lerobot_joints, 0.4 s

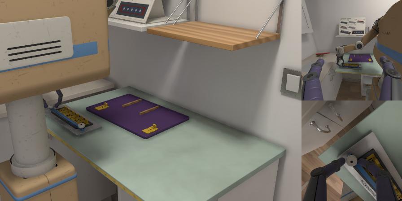R joints 39 -6 1 44 43 -82 90, 474 -277 38, 0 0 -100, -64 -77 0, 29, tips 0 -23 146, 0 23 147. L joints -13 52 39 131 -66 50 152, 249 233 444, 12 -99 -7, -99 -12 2, 126, tips 0 75 146, 0 -74 147. Torso joints 724. Base. Camera -879 311 614, 70 -61 -37, -66 -75 -1
{"right_j1.pos": 39.2, "right_j2.pos": -6.3, "right_j3.pos": 1.5, "right_j4.pos": 44.5, "right_j5.pos": 42.7, "right_j6.pos": -81.6, "right_j7.pos": 90.4, "right_grip.pos": 23, "right_thumb_x.pos": 0.0, "right_thumb_y.pos": -22.9, "right_thumb_z.pos": 146.0, "right_index_x.pos": 0.0, "right_index_y.pos": 23.2, "right_index_z.pos": 146.7, "left_j1.pos": -13.2, "left_j2.pos": 51.6, "left_j3.pos": 39.5, "left_j4.pos": 131.1, "left_j5.pos": -65.8, "left_j6.pos": 50.2, "left_j7.pos": 152.2, "left_grip.pos": 100, "left_thumb_x.pos": 0.0, "left_thumb_y.pos": 74.6, "left_thumb_z.pos": 146.0, "left_index_x.pos": 0.0, "left_index_y.pos": -74.1, "left_index_z.pos": 146.5, "t1.pos": 724.3, "forward.pos": 0.0, "left.pos": 0.0, "turn_left.pos": 0.0}

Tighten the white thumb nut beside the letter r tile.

{"right_j1.pos": 35.8, "right_j2.pos": -3.5, "right_j3.pos": -1.0, "right_j4.pos": 50.3, "right_j5.pos": 27.2, "right_j6.pos": -85.6, "right_j7.pos": 67.9, "right_grip.pos": 24, "right_thumb_x.pos": 0.0, "right_thumb_y.pos": -23.1, "right_thumb_z.pos": 146.0, "right_index_x.pos": 0.0, "right_index_y.pos": 23.8, "right_index_z.pos": 146.7, "left_j1.pos": -13.2, "left_j2.pos": 51.7, "left_j3.pos": 39.5, "left_j4.pos": 131.1, "left_j5.pos": -65.8, "left_j6.pos": 50.2, "left_j7.pos": 152.2, "left_grip.pos": 100, "left_thumb_x.pos": 0.0, "left_thumb_y.pos": 74.6, "left_thumb_z.pos": 146.0, "left_index_x.pos": 0.0, "left_index_y.pos": -74.1, "left_index_z.pos": 146.5, "t1.pos": 724.3, "forward.pos": 0.0, "left.pos": 0.0, "turn_left.pos": 0.0}
